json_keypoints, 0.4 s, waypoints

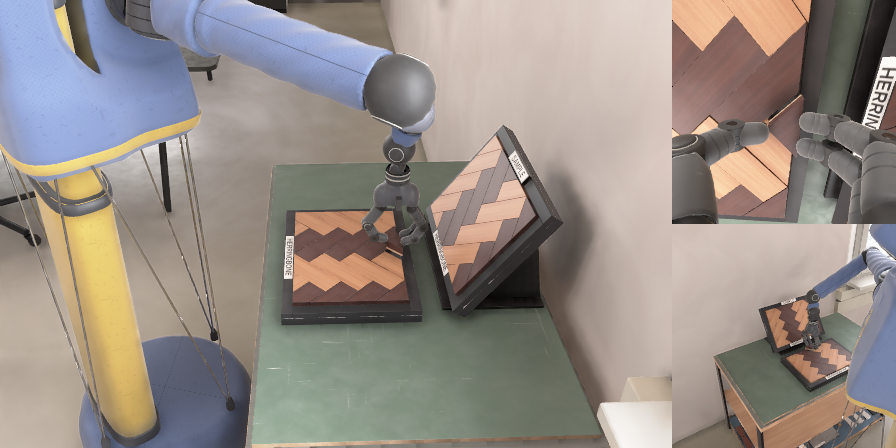R 496 -499 89, 0 1 -100, 83 -55 0, 30, tips 0 -27 159, 15 25 160, -15 25 160. Base. Camera -470 -1571 1094, 49 67 -55, 81 -59 0
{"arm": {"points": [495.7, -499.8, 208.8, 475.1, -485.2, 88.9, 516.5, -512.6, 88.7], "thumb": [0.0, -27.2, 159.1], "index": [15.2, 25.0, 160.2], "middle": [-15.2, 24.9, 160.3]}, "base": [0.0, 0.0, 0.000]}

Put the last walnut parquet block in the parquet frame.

{"arm": {"points": [496.5, -501.9, 208.8, 481.8, -491.5, 88.8, 511.4, -511.1, 88.7], "thumb": [0.0, -15.4, 152.3], "index": [15.2, 16.3, 156.7], "middle": [-15.2, 15.2, 156.2]}, "base": [-0.1, 0.0, -0.001]}
